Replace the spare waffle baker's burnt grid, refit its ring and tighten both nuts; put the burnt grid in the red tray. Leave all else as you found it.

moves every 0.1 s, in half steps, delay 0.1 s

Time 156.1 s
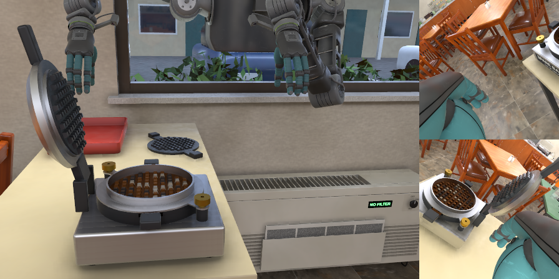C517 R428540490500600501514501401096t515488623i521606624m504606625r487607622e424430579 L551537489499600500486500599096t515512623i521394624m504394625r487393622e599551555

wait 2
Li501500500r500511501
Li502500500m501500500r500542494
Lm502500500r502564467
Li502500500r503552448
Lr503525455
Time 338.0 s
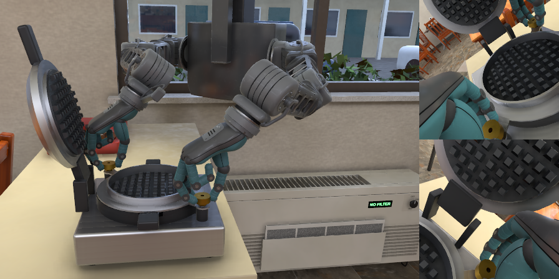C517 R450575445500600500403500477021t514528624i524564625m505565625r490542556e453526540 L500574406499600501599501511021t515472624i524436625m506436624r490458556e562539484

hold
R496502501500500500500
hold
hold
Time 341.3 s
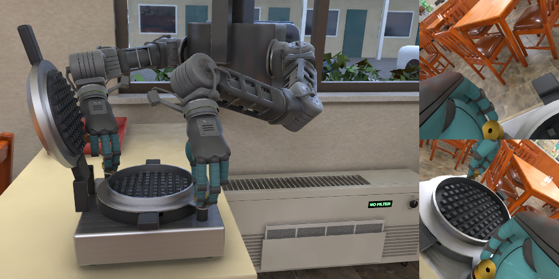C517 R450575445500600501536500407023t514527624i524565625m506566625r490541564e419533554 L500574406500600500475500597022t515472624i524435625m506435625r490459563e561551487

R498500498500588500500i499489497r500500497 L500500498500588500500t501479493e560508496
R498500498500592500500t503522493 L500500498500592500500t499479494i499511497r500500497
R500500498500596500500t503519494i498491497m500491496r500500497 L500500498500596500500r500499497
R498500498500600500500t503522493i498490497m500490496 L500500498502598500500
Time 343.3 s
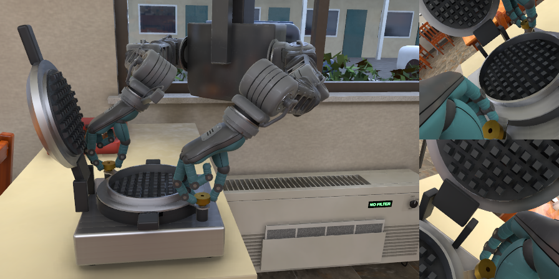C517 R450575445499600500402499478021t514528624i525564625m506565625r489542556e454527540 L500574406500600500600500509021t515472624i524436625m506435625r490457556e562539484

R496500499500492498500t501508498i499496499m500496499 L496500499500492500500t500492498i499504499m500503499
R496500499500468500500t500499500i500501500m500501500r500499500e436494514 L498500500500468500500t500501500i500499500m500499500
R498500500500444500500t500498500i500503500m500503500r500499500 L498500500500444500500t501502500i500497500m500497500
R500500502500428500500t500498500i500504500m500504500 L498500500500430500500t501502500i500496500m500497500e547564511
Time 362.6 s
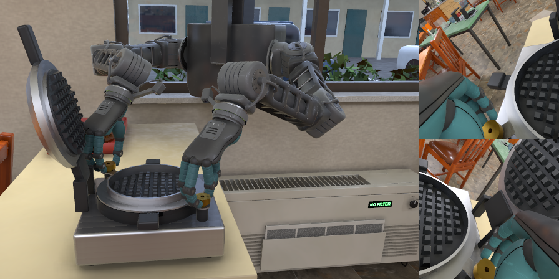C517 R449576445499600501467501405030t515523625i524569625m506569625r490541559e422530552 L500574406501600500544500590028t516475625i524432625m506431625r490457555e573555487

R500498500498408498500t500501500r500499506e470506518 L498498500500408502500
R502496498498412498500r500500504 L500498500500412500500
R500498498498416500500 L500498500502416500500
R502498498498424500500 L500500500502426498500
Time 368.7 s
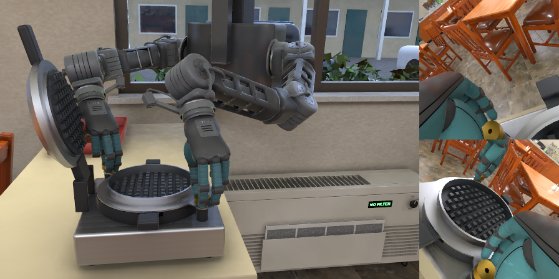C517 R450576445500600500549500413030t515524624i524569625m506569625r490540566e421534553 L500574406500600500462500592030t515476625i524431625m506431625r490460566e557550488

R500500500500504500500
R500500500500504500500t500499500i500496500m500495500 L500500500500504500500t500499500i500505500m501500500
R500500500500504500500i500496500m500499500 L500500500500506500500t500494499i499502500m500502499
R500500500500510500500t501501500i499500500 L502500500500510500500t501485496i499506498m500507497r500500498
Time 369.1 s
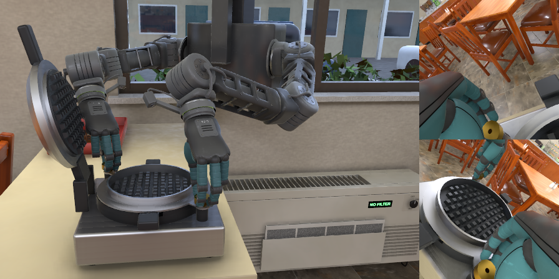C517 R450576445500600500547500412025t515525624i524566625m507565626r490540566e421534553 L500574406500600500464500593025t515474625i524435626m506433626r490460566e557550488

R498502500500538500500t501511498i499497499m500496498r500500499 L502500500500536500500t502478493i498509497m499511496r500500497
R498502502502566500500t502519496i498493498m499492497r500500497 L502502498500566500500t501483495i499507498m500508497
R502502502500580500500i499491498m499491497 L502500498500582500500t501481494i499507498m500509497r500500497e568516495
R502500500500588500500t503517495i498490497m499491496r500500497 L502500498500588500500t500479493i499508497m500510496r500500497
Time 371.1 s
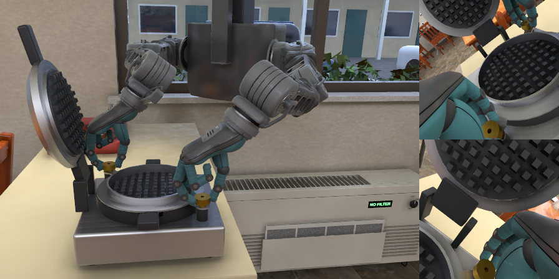C517 R449576445499600500402499479021t513527624i524564625m506563625r490543556e454527540 L500574406500600501600500510021t516471624i524436625m506434625r490457555e562539484

Rt504515496i498493498m500494498 Lt499484495i499506498m500508497
R498500498500498498500t501504499i500498499m500498499 L498500498500498500500t500495499i500502500m500502500
R499502496500490498500t500499500i500501500m500501500 L499500496500490500500t500501500i500499500m500499500
R499502496500466500500t500497500i500503500m500504500 L499500496500466500500t500503500i500496500m500497500
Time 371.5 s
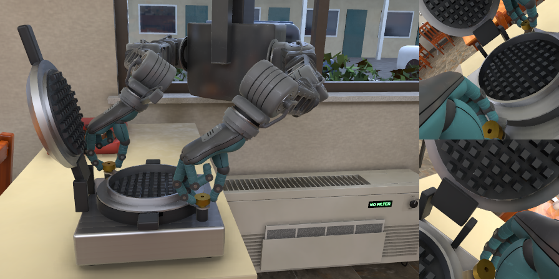C517 R449576445500600500403500478023t513526624i524564625m506563625r490543556e452527540 L500574406500600501599500511023t516473625i525436625m507434625r490457555e563540484

R500502498500442500500t500498500i500504500 L498500498500442500500m500497500
R500502500502428498500i500502500 L498500500500428500500
R502502502502416498500i500501500e401502537 L498500502500418500500
R502500502500406498500 L500502502500408500500i500501500
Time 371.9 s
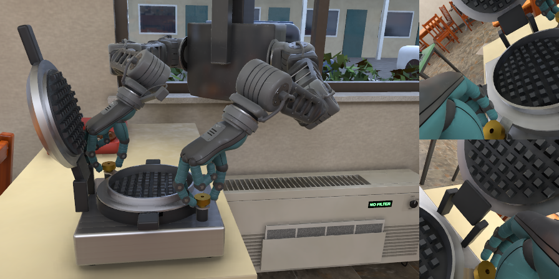C517 R449576445499600500416499446029t513523624i524568625m506566625r490543556e438528544 L500574406500600500590500545029t516475624i524432625m507431625r490457555e571549485

R500500502500400498500m500502500r500499501 L498500500500402500500
R500500500500398498500t501501500i500501500r500498505e438512536 L498500500500400500500t500501500i499500500r500501502
R500498500500402500500t502501500m500502500r500497506 L498498500500404502500t499501500i500499500r500501505
R500498500500408500500r500498506e476514516 L500498500500408500500r500501505
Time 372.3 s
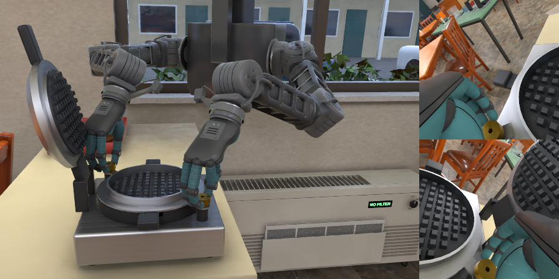C517 R450576445500600501479500402030t513523624i524568625m506568625r490541559e419530554 L500575406500600501532499595029t516476624i524433625m507431625r490457556e571555487

R502500498500414498500r500499505 L500498500500412500500r500501505
R500498498498418498500r500500504 L498498500500416500500i500499501r500501505
R500500498498430500500 L498500500500432498500r500501504
R500500500498460500500 L500500500500462498500r500501503
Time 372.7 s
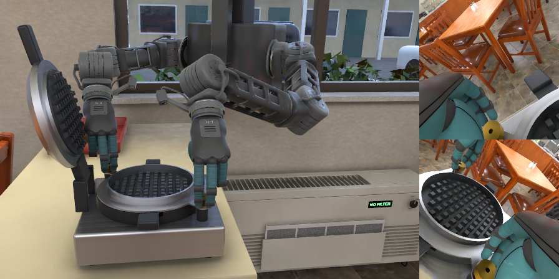C517 R450576445500600501534501406030t515524624i524569625m506569625r490540565e419533554 L500574406499600500477500597030t515476624i524432625m507431625r490459562e562552487

Lr500501502
hold
hold
R498500500500502500500t500505500i500497500m500496500 L498500502500502500500t500495500i500507500m500505500
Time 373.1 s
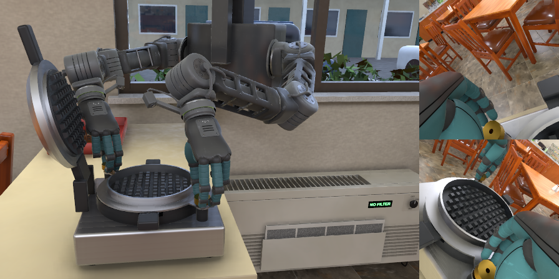C517 R450576445500600500550500413030t515524624i524569625m506569625r490540566e421535553 L500574406500600500461500592030t515476624i524431626m507431625r490460566e557550488

R498500500500504500500 L498500500500504500500
R500500500502504500500m500496500 L500500500500504500500t500495500i500507500m500506500
R500500500500506500500t500499500i500497500m500496500 L500500500500504500500i499504499m500502499
R500500500500506500500t501505499i499499500m500498499 L500502500500506500500t501487496i498507497m499506497r500500498
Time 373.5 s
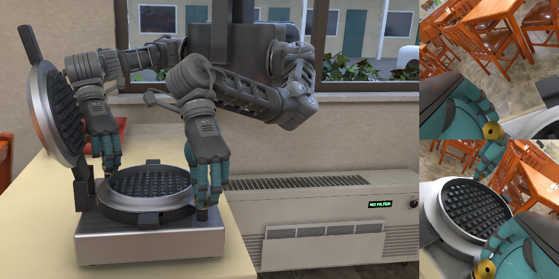C517 R450576445500600501548500412025t515526625i524566625m506566625r490540566e421534553 L500574406500600500463500593024t515474625i525436626m507434626r490460566e558550488

R500500500500510500500t502515496i499496499m500495498r500500498e493488505 L500502502500510500500t502479493i498511496m499509495r500500497
R500500500500536500500t503523493i498492498m500492496r500500497e484480509 L500500500500536500500t502476492i498512496m499511496
R500500500500564500500t503524492i499491497m499491496e484486509 L500500500502566500500t501485496i499509498m500507498r500500497
R500500500500582500500i499490497m499490496r500500497 L502500500500582500500r500500497
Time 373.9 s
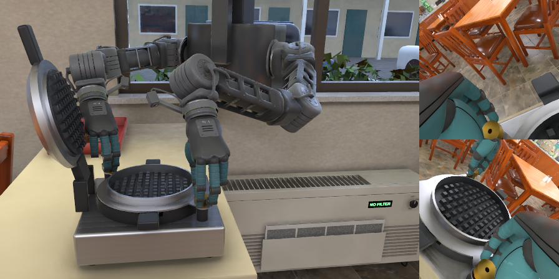C517 R450576445500600500536500407022t515528624i524566625m506565625r490540564e419532554 L500574406500600500475500597021t516472624i524436626m506435625r490460563e561552487

R500500498500588500500t502522493r500500497 L502500498500588500500t501483495i498510497m500508497
R500500500500592500500i498490497 L500500500500592500500t501479493i498512496m500510496r500500497
R500500498500596500500r500500497 L500500498502596500500t501478493
R498502498500600500500 L502502498502598502500r500499497
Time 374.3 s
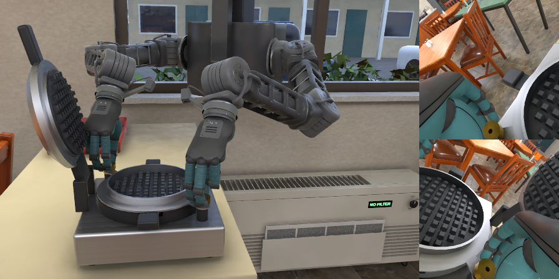C517 R450576445500600500467500406021t515528624i524565625m506564625r490540560e423528552 L500574406501600500545499589021t516472624i524437626m506435625r490460559e574554487

R498502500500600500500r500501497 L502502498500600502500
R498500500500594500500 L500502498500594502500
R496500499500582500500 L500502500500580500500t500478493r500499499
R496502499502570500500r500501499 L500502500500568500500
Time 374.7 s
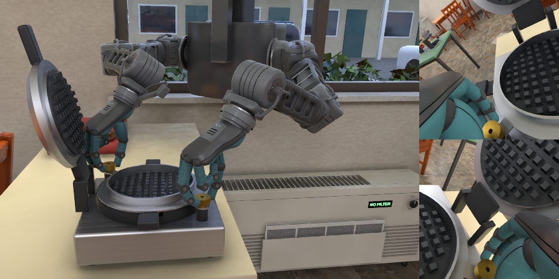C517 R450576445500600500418500442021t514528624i524565625m506564624r490541558e436528545 L500574406500600500589500546021t516472624i524437626m506435625r490459557e572550486

R496502499502554502500 L498502500502554500500
R498500500500530502500 L498502500502530500500r500499499
R498502500500510500500m500491497r500501499
hold
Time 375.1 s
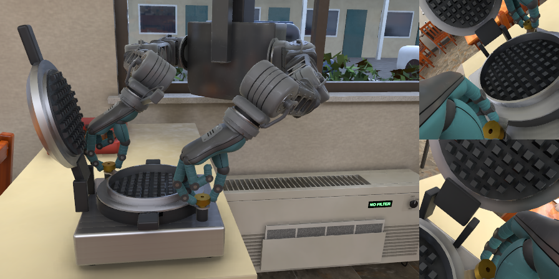C517 R450576445500600500402500478021t514528624i524565625m506564624r490542557e453527540 L500574406499600500599501510021t516472624i525437626m506435625r490458556e562539485

hold
R498500500500500500500
hold
hold
hold
R498500500
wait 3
R498500500500498500500t503518495i499492498m500492497 Lt499482494i498509497m500507497
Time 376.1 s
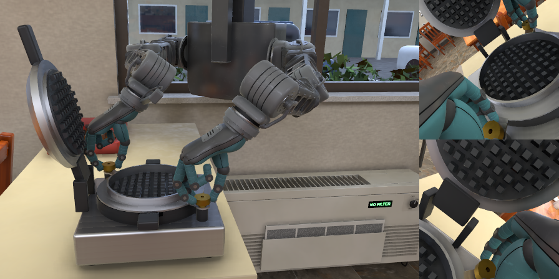C517 R450576445500600500402500479021t514528624i524565625m506564625r490543556e454527540 L500574406499600500600501510021t516472624i524437626m506435625r490457556e562539484

R496502499500492500500t501507498i500497499m500497499 L498502500500492498500t499493498i499504499m500503499
R496502499500468500500t500499500i500501500m500501500 L498502498500468498500t500501500i500499500m500499500
R498502500500444500500t499497500i500503500m500503500 L500502498500444500500t500503500i500497500m500497500
R498502502500430500500m500503500 L500502500500428500500t501503500i500496500m500496500
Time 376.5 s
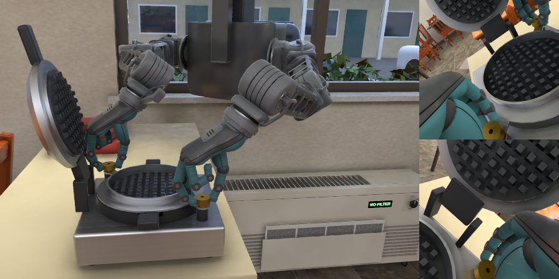C517 R449576445500600500409500458025t515525624i524566625m506565625r490543556e443528543 L500574406500600500595500530025t515475624i525435626m506434625r490457556e568546485

R500500500500418500500e403502536 L500500502500418500500
R500500500500406500500i500499500 L500500500500408500500m500499500
R502498500500400500500i500499500 L498500500500402500500t500499500i500497500r500501504
R502498500500400498500 L498498502500400500500t499499500r500501505
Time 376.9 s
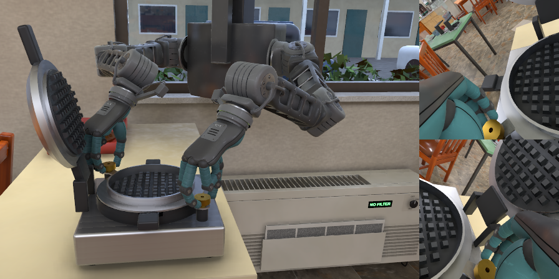C517 R449576445499600501445500417028t514524624i524567625m506567625r490543556e428529548 L500575406500600500565500576030t516477624i524432626m506431625r490457556e574553486

R502498500500404498500m500501500e455512532 L498498500500404500500i499499500m500499500r500501505
R502498500498408500500 L498500500500408500500r500501505
R502498498498410500500e490508508 L498500500500412500500r500501505
R500500500500414498500 L500500502500414500500r500501504
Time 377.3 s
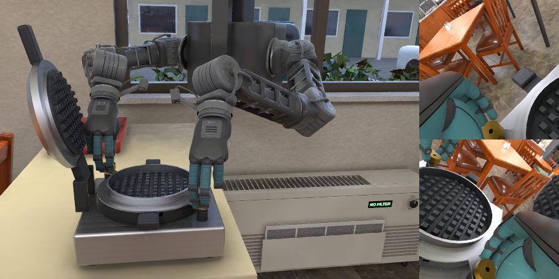C517 R450576445499600500510501401028t514524624i524567625m506568625r490543556e418532555 L500574406499600500502500600030t515476624i524431626m506431625r490459562e569554487

R500496498500428498500e523506486 L500498500500428498500
R502500498498458500500 L500498500500460498500
Lr500500501
R502502502t501500500r500499502
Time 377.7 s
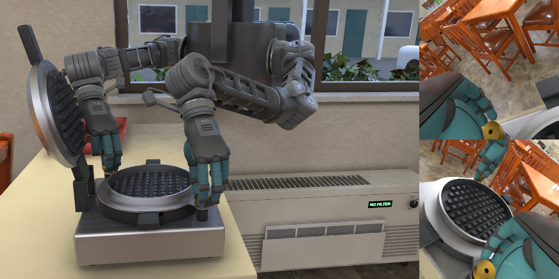C517 R450576445500600500550500413028t514524624i524567625m506568625r490543556e421534553 L500574406500600500461500592030t515476624i524431626m506430625r490460566e557550488

L500502502500500500500
Ri500501500r500499503 L498500500
Rm500501500r500499505
Rt500505500i500497500m501496500r500498508 Lt500495500i500506500m500504500
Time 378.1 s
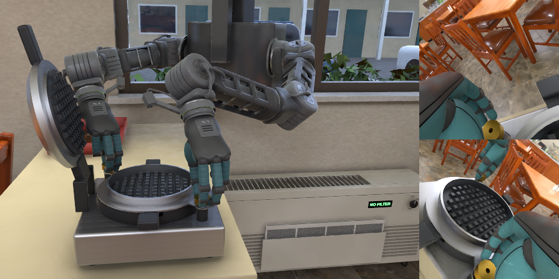C517 R450576445500600500550500413029t515524624i524568625m506568625r490541559e421534553 L500574406500600500461500592030t515476624i524431626m506430625r490460566e557550488

Rr500499507
Li500506499m500504500
Rt501503499i499500500m500499500 Li500504499m500501500
Rt502516496i499495499m499494498r500500498 Lt501484495i499509497m500506497r500500498
Rt503528490i498489496m499488495r500500497 Lt503473490i498514495m500511495r500500497
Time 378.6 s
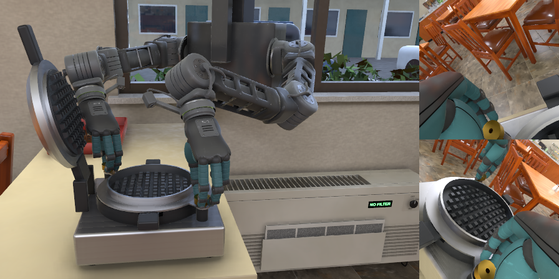C517 R450576445500600500550500413025t515526625i524565625m507566625r490540566e421533553 L500574406500600500461500592025t515474625i524434626m506433625r490460566e557550488

R498500500500512500500t503533487i498486495m499485493 L500500500500512500500t504468487i497518494m500514494
R498500498500544500500t503531488i498486495r500500497 L500500498500544500500r500500497
R498500498500570500500t503531488i498485495m500485494r500500497 L500500498500570500500m499514494r500500497
R498500498500582500500 L500500498500582500500
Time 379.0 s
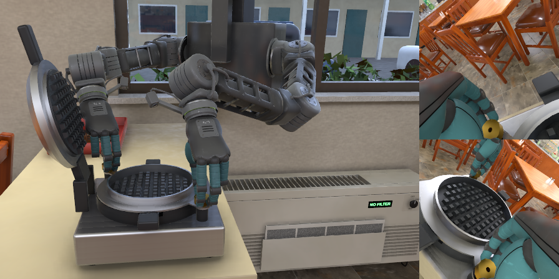C517 R450576445500600500531500405021t515529624i524565625m506565624r490540562e418532555 L500574406500600500481500598021t516471624i524435625m506435624r490460562e564553488

R498500498500588500500r500500497 L500500498500588500500i497518494r500500497e562510496
R498502500500592500500 L500500498500592500500
R498502500500598500500 L498500498500598500500
R496502499500602500500r500501498 L498500498502600502500t500470488m501512495r500499497
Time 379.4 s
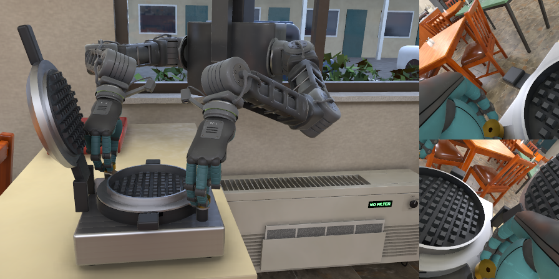C517 R450576445500600500476500403021t513529624i524564625m507565625r490540559e420528553 L500575406501600500536499593020t518471624i524435626m505436624r490460559e573554487

R496502499500602500500 L498500500502600502500
R494502501500594500500t508531488r500501498 L498500500500592502500t497470488m501511496
R496502501500578500500 L496500501500580502500r500499499
R496502501500568500500 L496502501500570500500
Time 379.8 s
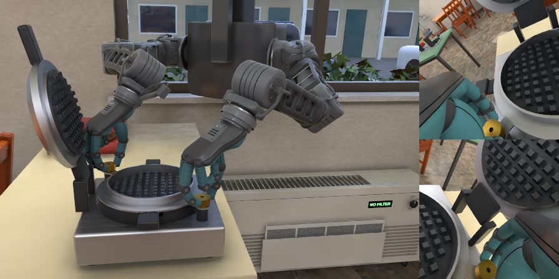C517 R450576445500600500414500448021t512528624i524563624m507565625r490542557e441527543 L500574406500600500591500541020t518471624i524435626m505436624r490459557e569548485

R496502501500558500500t508532488r500501499 L496502501500558500500
R496502501500534500500 L496502501500534500500
hold
Lt497470488r500499500
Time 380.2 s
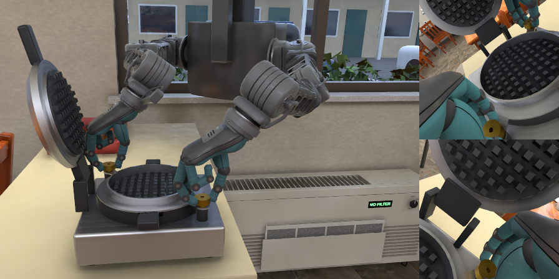C517 R450576445500600500402500478021t513528624i524563624m507565625r490542556e454527540 L500574406500600500600500510020t518471624i524435626m505436624r490458556e562539484

hold
R498500502500500500500 L498500502500500500500
hold
hold
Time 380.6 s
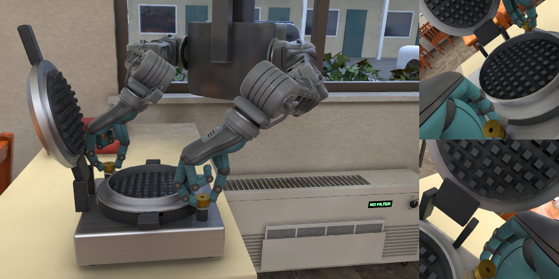C517 R450576445500600500402500479021t514528624i524564625m507565625r490543556e454527540 L500574406499600501600501509020t517471624i524435626m505436625r490457556e562539484

hold
R496502501500496500500t506524492i498490497m499489496 L496500501500498500500t498477492i498513496m500509497
R496502501500490500500t502509498i499496499m500496499 L496502501498492498500t499492498i499504499m500503499
R496502499502468500500t500499500i500501500m500501500 L496502499498468498500t500501500i500499500m500499500
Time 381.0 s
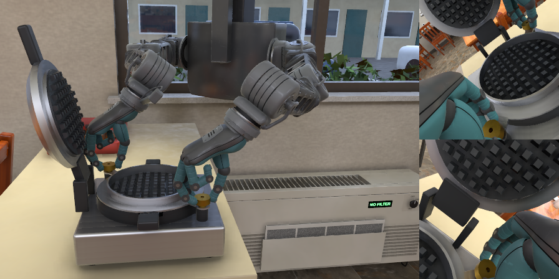C517 R450576445500600500402500479021t514528624i524564625m507565625r490543556e454527540 L500574406499600501600501510021t516471624i524435626m505436625r490457556e562539484

R496502499502444500500t500497500i500503500m500503500 L498500500498444498500t500503500i500497500m500497500
R498502502500428500500t500497500i500504500m500504500 L500500500500430500500t500502500i500495500m500495500
R498500502500416500500e394504542 L498502502500418500500
R500498500500406500500i500501500m500501500 L498502502500408500500m500499500
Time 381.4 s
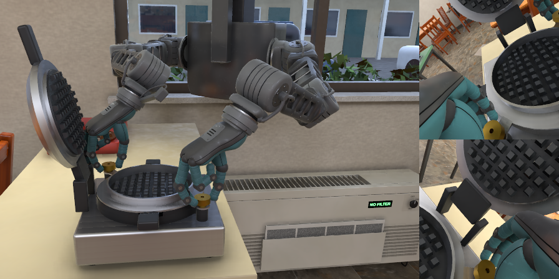C517 R449576445500600501415500447028t514524625i524566625m507567625r490543556e438528544 L500574406500600500590500543027t516475624i524433626m505433625r490457556e571549485

R502498500500400498500t499500499i500499500 L500500500500402500500m500501500
R504500501500396498500t499501499e432516542 L500500500500400500500t501500499
R502498500498400498500t500500499i500500501r500499503 L498498500498404500500t500501500r500501503
R500496498498406498500i499500500r500499504e472506519 L496498499498408500500m501499500r500502506
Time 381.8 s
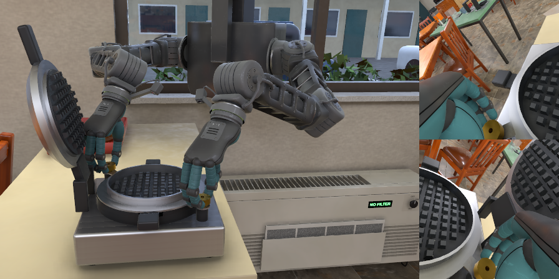C517 R449576445499600501477501403029t514524624i524567625m507568625r490543556e420531554 L500575406500600501534499594029t516475624i524430626m505432625r490457556e571554487

R502496498498412498500t501499501 L498498500500412500500t499500501r500503507
R502496498498414500500 L500498500500416500500t499499500r500502506
R502500500498426498500e518512489 L500500500500428500500r500501504
R502498500498458498500i501500500 L500500500500458500500
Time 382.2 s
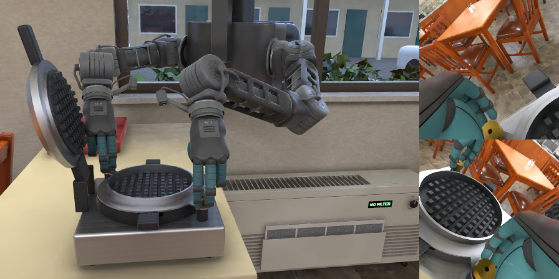C517 R449576445499600501532501405030t514523624i524568625m507568625r490542560e419533554 L500574406500600500479500598030t516476625i524430626m506431625r490460563e562552488

R500498500498486500500t500501500m500501500r500499502 Li500501500
R502500500i500501500r500499503 L502502500500498498500m500499501r500500501
Rr500499504
Rr500500503
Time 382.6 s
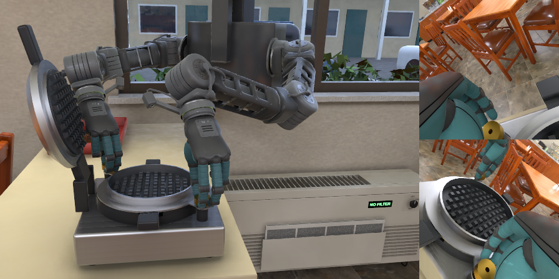C517 R450576445500600500550500413030t514523625i524568625m507569625r490541562e421533553 L500574406500600500461500592030t515475624i524431626m506431625r490460566e557549488

Rt501506499i500496500m500495500r500500503 Lt500495500i500506500m500505500
Ri500497500 Lm500506500
Rt500506500i500496500 Li500506500m500506500
Rt500501500i499500500m499500500 Li499503499m500502499
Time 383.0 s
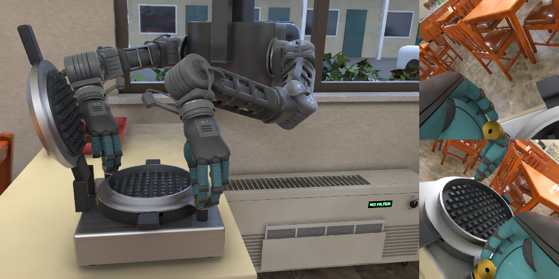C517 R450576445500600500549500413025t515526624i524566625m507566625r490540565e421533553 L500574406500600500461500592025t515474625i524434626m506433626r490460566e557549488

Rt501514497i499494499m499494498r500500499 Lt501485495i498508497m500507496r500499498
Rt503526491i498489496m499489495r500500497 Lt502473490i498513495m499512494r500500497
R500500500500510500500t504532487i498485495m499485493 L500500502500504500500t503467487i498516494m499515493
R500500500500540500500r500500497 L500500500500518500500t503469488r500500497
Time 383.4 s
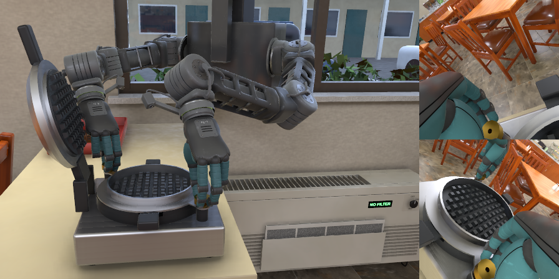C517 R450576445500600500549500413022t514528624i523565625m506565625r490541564e421533553 L500574406500600500462500592021t516471624i524436625m506434625r490460564e557549488

R500500500500568500500t505531488i498484495m500485494r500500497 L502500500500530500500m500516493r500500497
R500500500500582500500t506529489e491498506 L502500498500536500500
R500500498500590500500t506523493i498488497m501490497r500500497e509508496 L502500498500538500500t501470488i496515495r500500497
R500502498500596500500m500489496r500501497 L502500498500542500500
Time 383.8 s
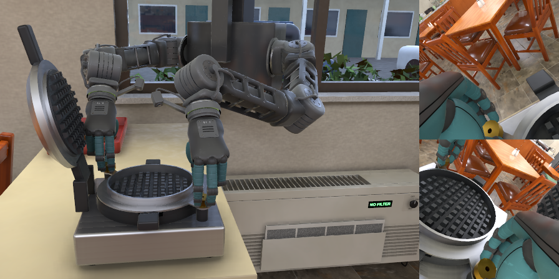C517 R450576445500600500502500400020t511529624i524565625m506564624r490541560e418532555 L500574406500600500482500598020t519471624i525437625m506435625r490460561e561552488

R498502498500600500500t508526491i498487496m499487495 L500500498500544500500t497470488m500514494r500499497
R496502499500604500500t510530488i497486495m499485493r500501498 L500500498500544500500
R496502499500604500500t511532487i497486495r500501498 L502500500500544500500e533502497
R496502499500596500500t512531488e595482456 L500500500502542500500t495470487r500499498
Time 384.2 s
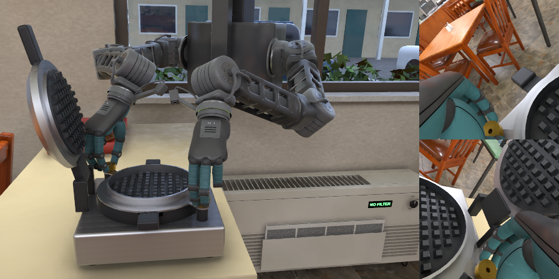C517 R450576445500600500429500430020t509529624i524563625m507564625r490542557e431531547 L500574406500600500517500598020t521471624i523436625m506436625r490459557e570554487

R496500501500580500500t514532487m499485494r500501499 L500500498502536500500
R500500498500568500500i497486495m499489496 L500500498500530502500t493470487r500499499
R501500496500556500500 L500500500500524502500
R504498493498530500500t517530488i498485495m499494498 L500500498500514500500
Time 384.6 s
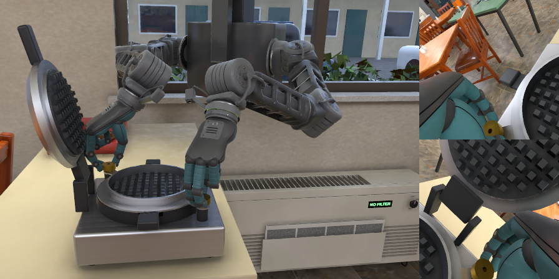C517 R449576446500600501403500475014t507531623i523563625m506558623r490543556e451528541 L500574406500600500539500592020t520470624i523436625m505435625r490458556e573554487

Lt492471488i499517494r500499500
R502498492498500500500t520530487i498484494 L498500498
hold
R501498496500500500500 Lt491471488i497515495
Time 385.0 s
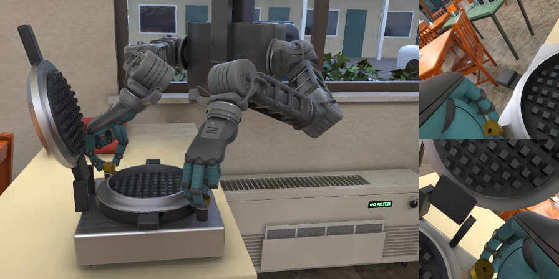C517 R449576446500600501402500479013t506532622i524563625m505557623r490543556e453528540 L500575406500600500540500592019t520470624i525437625m505435625r490457556e573554487

Rt521530488
Rt521529487i497483493m500496498
hold
Rt515521493i497487496m500498499 Lt494479493i498510497m500511496
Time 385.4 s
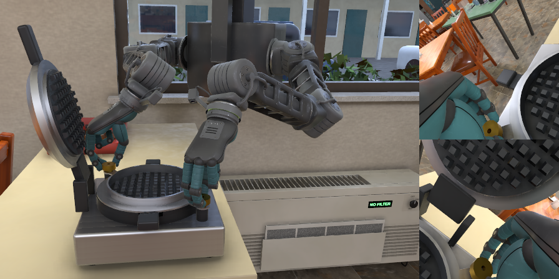C517 R449576447499600501402499479013t509532623i524564625m505556622r490543556e453528540 L500575406500600500540500592019t519470624i525437625m505435625r490457556e573554487

R502498488498496498500t504506499i499496499m500499500 L503500496500500500500t498494498i499503499m500503499
R503498486498488498500t499499500i500501500m500502500 L503500496500496500500t500501500i500499500m500499500
R504498489498466498500t500497500i500503500m500504500 L503500496500492500500t500503500i500497500m500497500
R504500491498444500500t502495500i500506500m500507500 L501500496500488500500t499504500i500497500m500496500
